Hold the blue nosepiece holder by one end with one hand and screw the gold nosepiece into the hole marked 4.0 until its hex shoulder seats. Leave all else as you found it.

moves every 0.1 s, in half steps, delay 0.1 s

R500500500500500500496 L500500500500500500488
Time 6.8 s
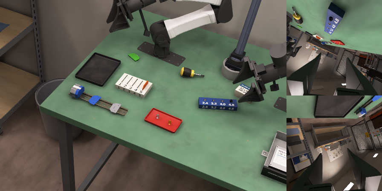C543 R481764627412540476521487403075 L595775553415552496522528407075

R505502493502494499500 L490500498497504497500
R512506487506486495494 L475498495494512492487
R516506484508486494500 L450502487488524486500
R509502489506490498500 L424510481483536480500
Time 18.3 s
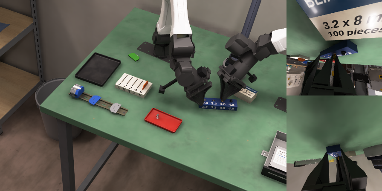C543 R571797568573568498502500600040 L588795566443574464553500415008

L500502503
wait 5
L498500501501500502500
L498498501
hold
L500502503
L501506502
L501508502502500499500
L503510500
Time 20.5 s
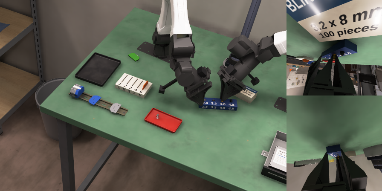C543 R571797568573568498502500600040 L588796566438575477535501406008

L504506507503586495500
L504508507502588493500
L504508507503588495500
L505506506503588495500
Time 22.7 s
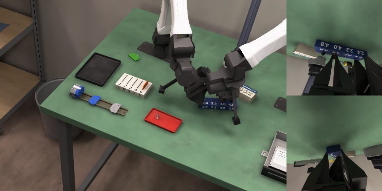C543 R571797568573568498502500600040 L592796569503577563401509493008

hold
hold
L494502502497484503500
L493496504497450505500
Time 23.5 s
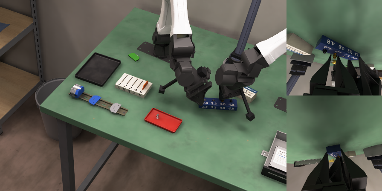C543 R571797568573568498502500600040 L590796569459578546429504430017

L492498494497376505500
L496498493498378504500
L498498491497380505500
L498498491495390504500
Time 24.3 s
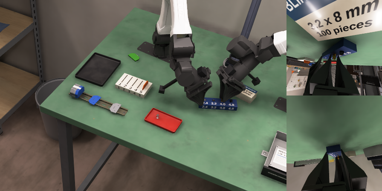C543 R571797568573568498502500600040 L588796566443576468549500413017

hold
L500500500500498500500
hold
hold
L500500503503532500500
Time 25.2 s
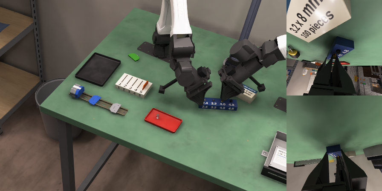C543 R571797568573568498502500600040 L589796567437578502498501400008

L505504509505622493500
L506502508506622492500
L508502506506620495500
L510500505506614495500
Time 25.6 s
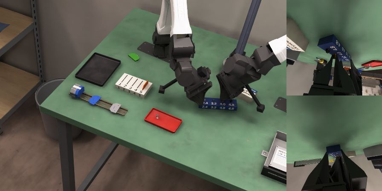C543 R571797568573568498502500600040 L590797568464580548424505435008

L508498504506604495500
L508498504506584495500
L505498503505560496510
L503500503503530497509
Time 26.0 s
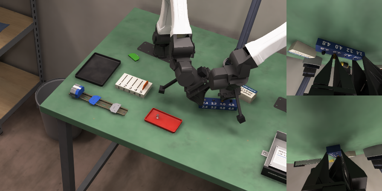C543 R571797568573568498502500600040 L592796569500579561401508489010

L500500503
hold
L497500500500494500500
L493498501500466503500
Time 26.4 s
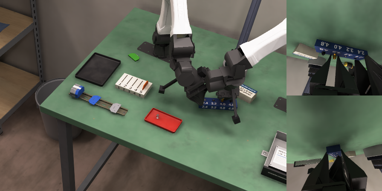C543 R571797568573568498502500600040 L592797568501579561401509490017

L493498504498432507500
L491496502496402508500
L490498498495386507500
L489498496497380505500
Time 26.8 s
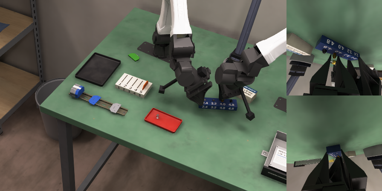C543 R571797568573568498502500600040 L590796569465579550422504438017

L492498496498376507500
L495498494499374508500
L498498491496376508500
L498498491497384505500
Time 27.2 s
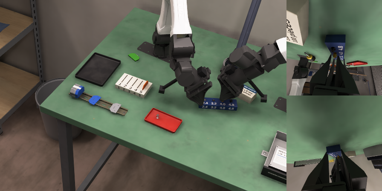C543 R571797568573568498502500600040 L588796568437577505494501400017

L499498493495396504500
L500500494497422503500
L500498497498446504482
L499498498500472503500
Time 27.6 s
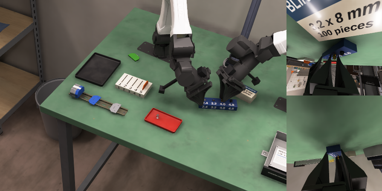C543 R571797568573568498502500600040 L588796567443575468549500413009

L499498498498488501500
hold
hold
hold
L498500501502532499500
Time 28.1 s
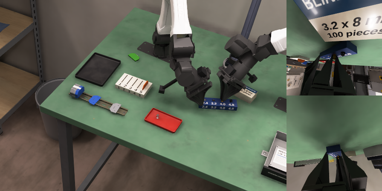C543 R571797568573568498502500600040 L588796566444575465553500415008

L498500504503568497500
L498502510505598496500
L499502511503614497500
L501502510505620496500
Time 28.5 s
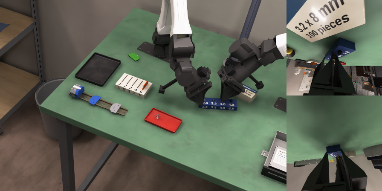C543 R571797568573568498502500600040 L589797567438578502498501400008

L503502510506622495500
L505502509505624493500
L506500508506622495500
L508498506507614496500
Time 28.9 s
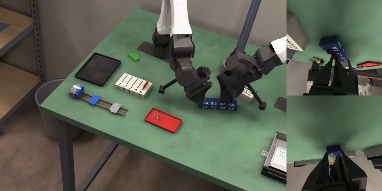C543 R571797568573568498502500600040 L590797568459580543431504427008

L510496505507606496500
L507496505506584495500
L504496505505560496510
L501498504503532497509
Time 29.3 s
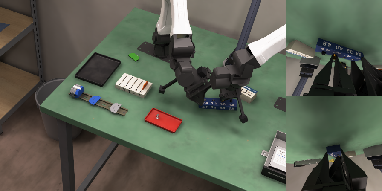C543 R571797568573568498502500600040 L592797568500579561401508489015

hold
L498500501
L498500501500494500500
L494500502500466503500
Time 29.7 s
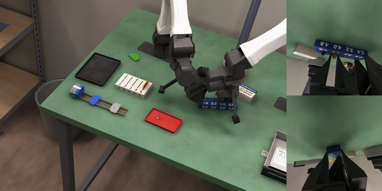C543 R571797568573568498502500600040 L592797569503579561401509493017

L493498501498430507500
L491496502496402508500
L489498499495386507500
L488498495497378505500
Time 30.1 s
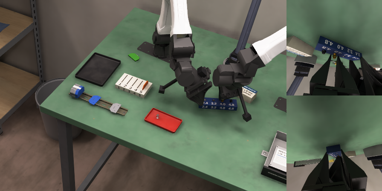C543 R571797568573568498502500600040 L590796569470579553416504446017

L490498495498376507500
L495498494498376507500
L498498494498380507500
L499498493497384505500
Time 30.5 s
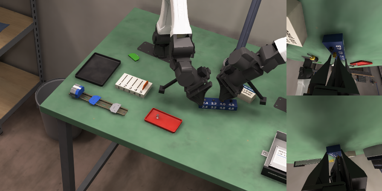C543 R571797568573568498502500600040 L588796568438578511485501401017

L499498493497396505500
L499500493495420504500
L499498496497446503482
L499498498498470501500
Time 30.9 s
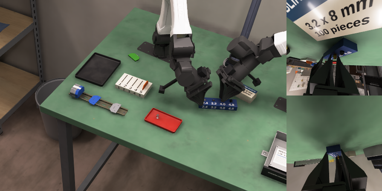C543 R571797568573568498502500600040 L588796567442576469547500412013

hold
hold
hold
hold
L497500503503534500500
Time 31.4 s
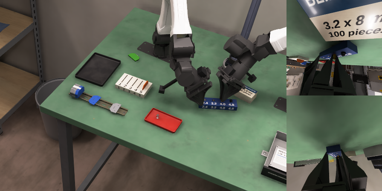C543 R571797568573568498502500600040 L588796566445575464554500416008

L498502504504570499500
L499502508506600498500
L501502510505614496500
L502502509503618495500
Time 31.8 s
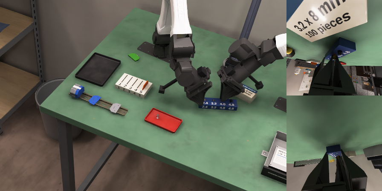C543 R571797568573568498502500600040 L588797567438578496508501400008

L505502509503620495500
L506502508505622493500
L508500506506624495500
L510498505507616496500
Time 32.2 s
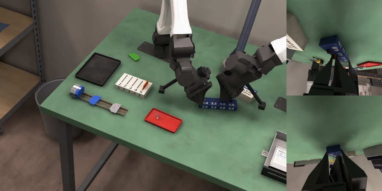C543 R571797568573568498502500600040 L590797568459580543432504427008

L510496502507606496500
L508496504505580496500
L505496503502558496510
L503498500503530497509
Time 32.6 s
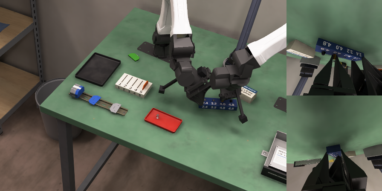C543 R571797568573568498502500600040 L592797569497579561402508484008

L500500500502514499500
hold
L497500500500494500500
L493498501500464503500
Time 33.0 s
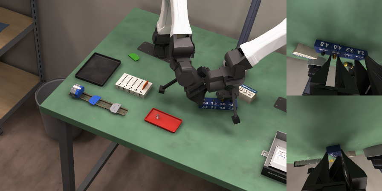C543 R571797568573568498502500600040 L592797569503579561401509493017

L493496504498432507500
L493498501495402507500
L489498496495386507500
L489498496498378507500
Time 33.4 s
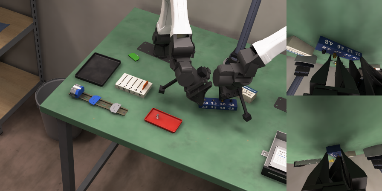C543 R571797568573568498502500600040 L590797569464580549423504437017

L490498498498378507500
L493498495498376507500
L495496491498378507500
L498498488497386505500
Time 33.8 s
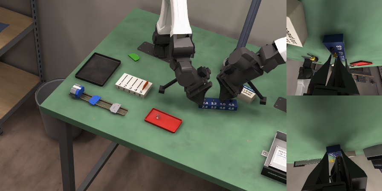C543 R571797568573568498502500600040 L588796568437578504495501400017

L501500492497394505500
L500500494497418503500
L497498497497446503482
L497498500498472501500
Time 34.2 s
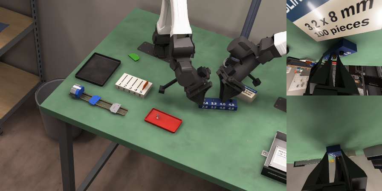C543 R571797568573568498502500600040 L588796567443576469547500412017

L500500500
hold
L500500503500500500500
L500500503
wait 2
L501502504502532499500
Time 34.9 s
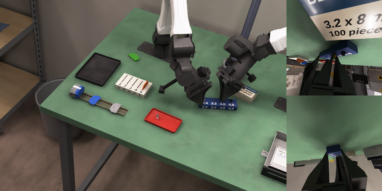C543 R571797568573568498502500600040 L588796566445575464554500416008

L502502506503568497500
L503502510505598496500
L503504510503612495500
L506504510505622493500
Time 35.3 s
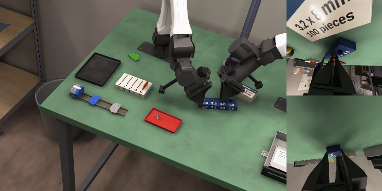C543 R571797568573568498502500600040 L588797567437578500500501400008

L508504509505624493500
L509502508505626493500
L511502507505622493500
L512498505505618493500
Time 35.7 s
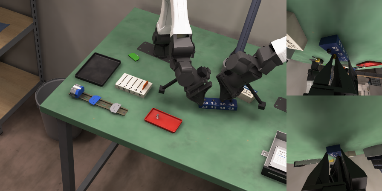C543 R571797568573568498502500600040 L589797568458580543432504427008

L513496502506608495500
L510496502506584495500
L507498502503558495510
L503500500502530496509
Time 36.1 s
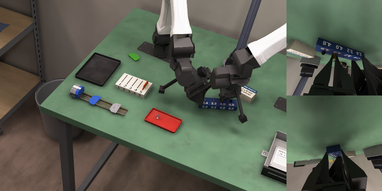C543 R571797568573568498502500600040 L592797569500579561401508489015

hold
L498500501500502500500
L497500500498494501500
L496498501498466504500
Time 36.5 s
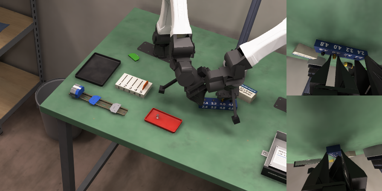C543 R571797568573568498502500600040 L592797569502579562401509492017

L493498501497432505500
L491498502496402508500
L487498498495384507500
L489498496498376507500
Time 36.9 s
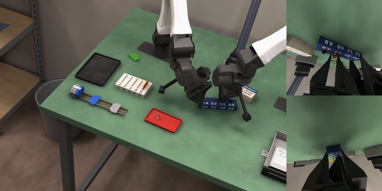C543 R571797568573568498502500600040 L590797569470579553416505446017

L490498495498376507500
L495496494498376507500
L496496493498380507500
L498498491497388505500
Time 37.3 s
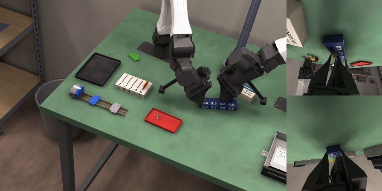C543 R571797568573568498502500600040 L588796568438578511485502401017

L499500490495398504500
L499500493497422503500
L499498496497446503482
L499496498498470501500
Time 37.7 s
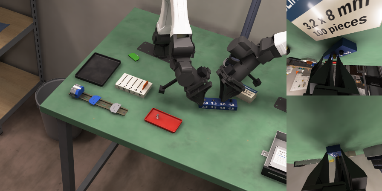C543 R571797568573568498502500600040 L588796567442576470546500411017

L498498501498488501500
hold
hold
hold
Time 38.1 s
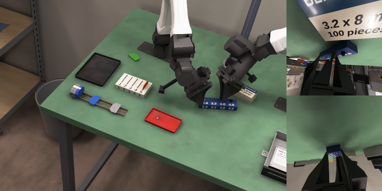C543 R571797568573568498502500600040 L588796566444575465553500415008

L500500503503534500500
L498502504504568499500
L499504508505600496500
L501504510503612495500
